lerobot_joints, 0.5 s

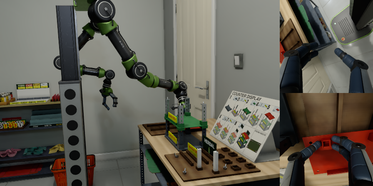R joints -18 26 48 -34 -85 -69, 572 -112 46, -1 9 -100, -5 99 9, 25, tips 0 -22 145, 12 21 146, -12 20 147. L joints -2 -52 132 0 -98 -40, 133 160 143, 21 -43 -88, -74 52 -43, 40, tips 0 29 146, 12 -28 146, -12 -28 147. Torso joints 786. Base. Camera 18 -1551 474, 19 97 -14, 98 -19 -3
{"right_j1.pos": -18.1, "right_j2.pos": 25.7, "right_j3.pos": 48.1, "right_j4.pos": -33.6, "right_j5.pos": -85.0, "right_j6.pos": -68.6, "right_grip.pos": 20, "right_thumb_x.pos": 0.0, "right_thumb_y.pos": -21.6, "right_thumb_z.pos": 145.2, "right_index_x.pos": 11.5, "right_index_y.pos": 21.4, "right_index_z.pos": 146.1, "right_middle_x.pos": -11.5, "right_middle_y.pos": 20.4, "right_middle_z.pos": 146.7, "left_j1.pos": -2.2, "left_j2.pos": -52.0, "left_j3.pos": 131.7, "left_j4.pos": 0.4, "left_j5.pos": -98.0, "left_j6.pos": -40.3, "left_grip.pos": 32, "left_thumb_x.pos": 0.0, "left_thumb_y.pos": 29.3, "left_thumb_z.pos": 145.6, "left_index_x.pos": 11.5, "left_index_y.pos": -28.3, "left_index_z.pos": 146.5, "left_middle_x.pos": -11.5, "left_middle_y.pos": -27.8, "left_middle_z.pos": 146.6, "t1.pos": 786.3, "forward.pos": 0.0, "left.pos": 0.0, "turn_left.pos": 0.0}

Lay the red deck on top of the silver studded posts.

{"right_j1.pos": -18.0, "right_j2.pos": 25.7, "right_j3.pos": 48.0, "right_j4.pos": -33.6, "right_j5.pos": -85.0, "right_j6.pos": -68.6, "right_grip.pos": 2, "right_thumb_x.pos": 0.0, "right_thumb_y.pos": -9.0, "right_thumb_z.pos": 142.6, "right_index_x.pos": 11.5, "right_index_y.pos": 11.1, "right_index_z.pos": 144.6, "right_middle_x.pos": -11.5, "right_middle_y.pos": 8.9, "right_middle_z.pos": 144.4, "left_j1.pos": -2.2, "left_j2.pos": -52.0, "left_j3.pos": 131.7, "left_j4.pos": 0.4, "left_j5.pos": -98.1, "left_j6.pos": -40.3, "left_grip.pos": 32, "left_thumb_x.pos": 0.0, "left_thumb_y.pos": 29.9, "left_thumb_z.pos": 145.9, "left_index_x.pos": 11.5, "left_index_y.pos": -28.2, "left_index_z.pos": 146.5, "left_middle_x.pos": -11.5, "left_middle_y.pos": -27.9, "left_middle_z.pos": 146.5, "t1.pos": 786.3, "forward.pos": 0.1, "left.pos": 0.0, "turn_left.pos": 0.0}
